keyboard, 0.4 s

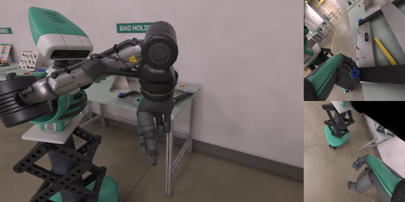R -7 241 297, 7 94 -34, -18 35 92, 44, tips 15 17 124, 24 76 125, 6 77 126, -10 40 66, -22 39 60. L 9 502 1105, -1 100 1, 96 1 -28, 25, tips 14 -26 124, 23 -67 125, 6 -65 124, -10 -43 56, -22 -42 51. Base. Camera 545, -1 38 92, 100 2 0

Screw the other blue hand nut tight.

L> q7 z6 thumb -1 11 2 index 1 -7 1 middle 0 -6 1
